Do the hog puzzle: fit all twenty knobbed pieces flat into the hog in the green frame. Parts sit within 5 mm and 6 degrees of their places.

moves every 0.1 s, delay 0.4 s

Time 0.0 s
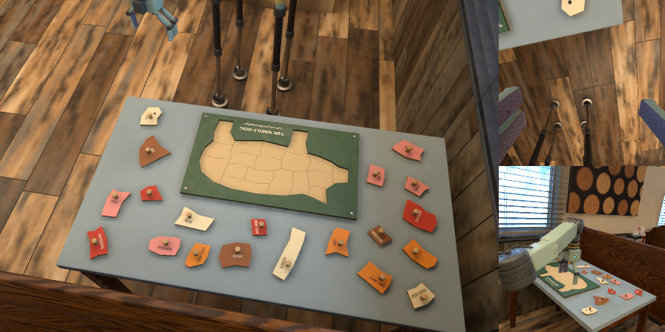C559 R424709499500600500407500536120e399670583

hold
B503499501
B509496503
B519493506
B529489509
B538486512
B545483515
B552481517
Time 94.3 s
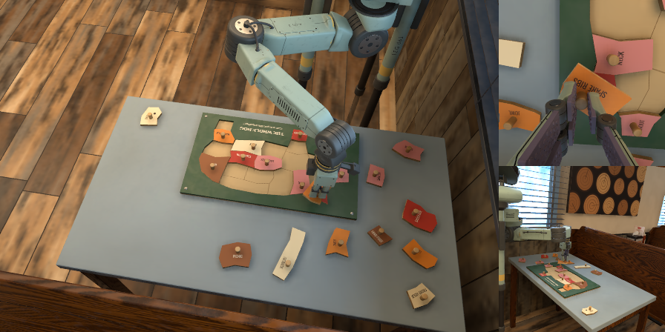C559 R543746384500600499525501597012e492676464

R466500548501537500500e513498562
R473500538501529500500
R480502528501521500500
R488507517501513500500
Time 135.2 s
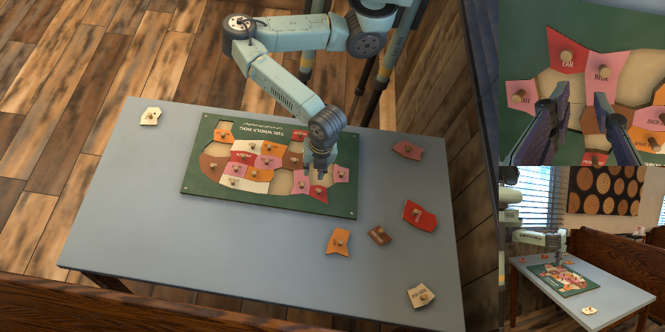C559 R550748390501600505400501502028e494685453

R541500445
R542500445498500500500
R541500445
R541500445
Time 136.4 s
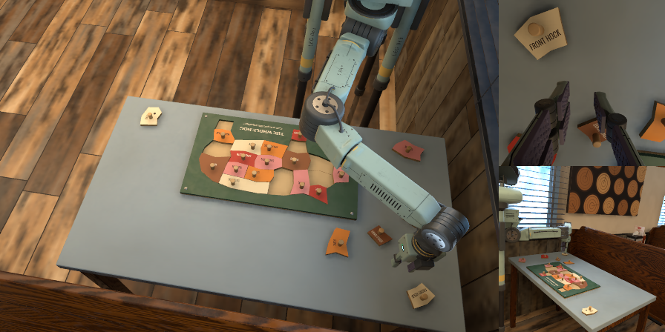C559 R602748322501600503400501501028e551687392

R503504492
hold
hold
hold
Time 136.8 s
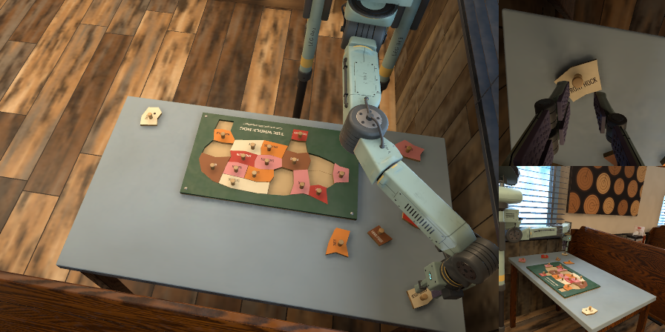C559 R611751310500600501400500501028e568689388

hold
R500508500
R499515500
R499518500
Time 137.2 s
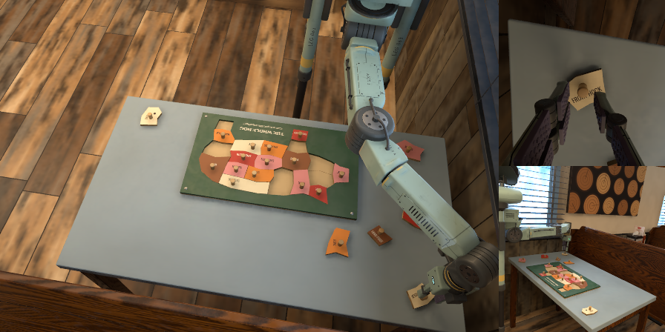C559 R612752309500600500400500501028e569689388

R500514500500500500495
R501508500
R500504500
hold
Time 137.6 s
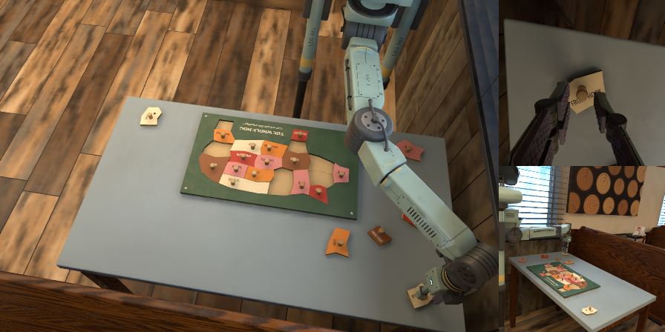C559 R612756309500600500400500501028e569692388

hold
R500500500500500500485
hold
hold
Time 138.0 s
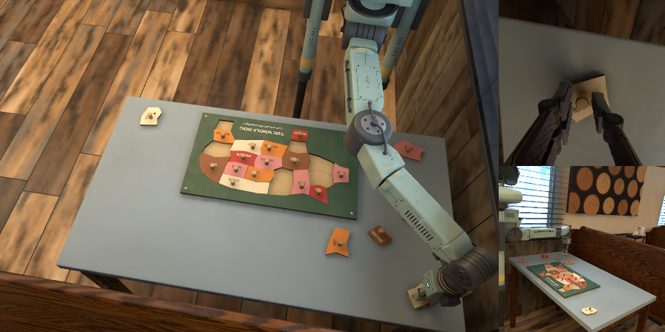C559 R612759309500600500400500501023e569693388

hold
hold
R500500500500500500495
hold
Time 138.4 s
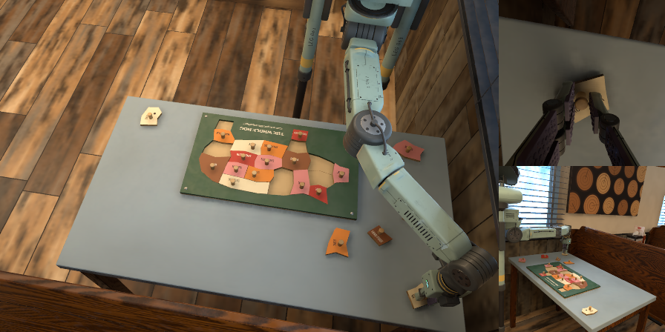C559 R612759309500600500400500501013e569693388

hold
R500485500
R498470502500501500500
R492468511500502500500
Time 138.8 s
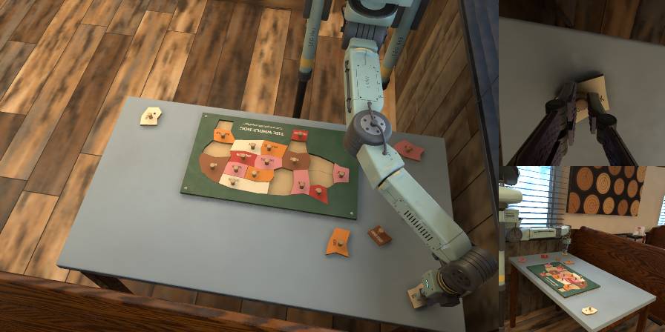C559 R612759309500600500400500501012e569693388

R485478521500504500500
R477487531500506500500
R470492540501508500500
R465497547502509499500
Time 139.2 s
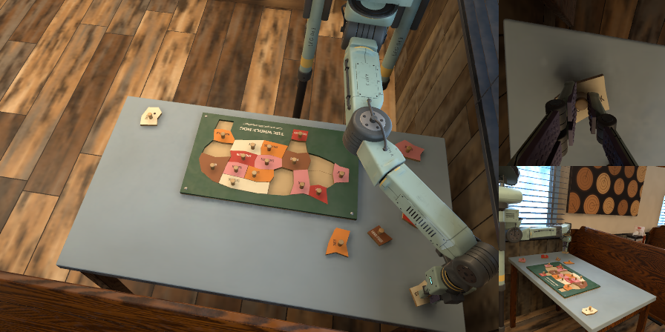C559 R611751309500600500400500502012e568690388

R462499551502510499500e440499529
R462500552501510500500e444500533
R462501553501510500500
R461501553502510500500
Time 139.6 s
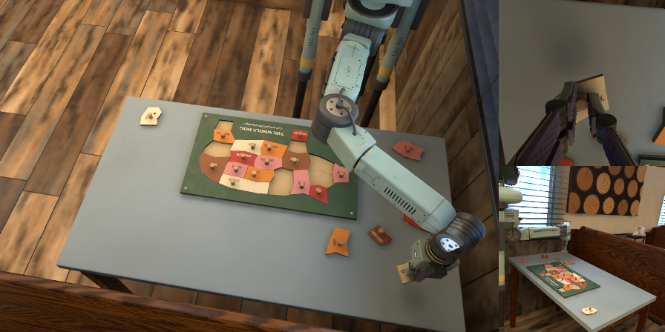C559 R601746323500600499401500511012e548685394

R461500552502510500500
R462500552501510500500
R462500552501510500500
R462500552502510500500
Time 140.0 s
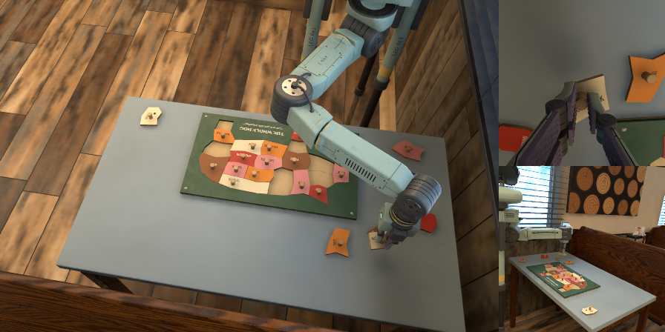C559 R583746348500600499404500527012e518684412

R462501552502510500500
R461501553501510500500
R462500552501510500500
R466500548501509500500
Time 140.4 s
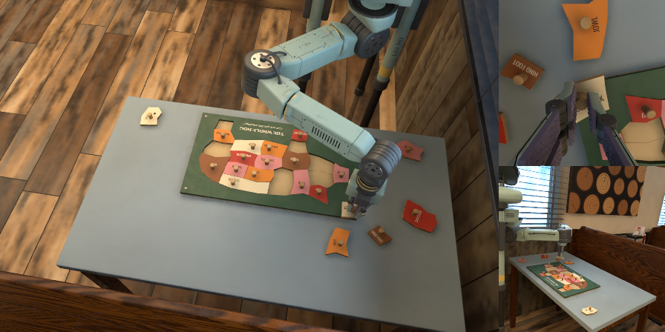C559 R567746370500600499409500541012e502682433

R469500543501508500500e487503559
R475500533501506500500
R482500523501505500500
R491501513
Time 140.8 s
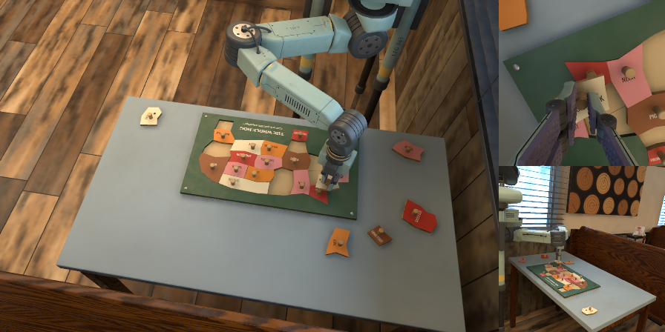C559 R553746389500600499414500552012e494682453

hold
hold
hold
B496498500
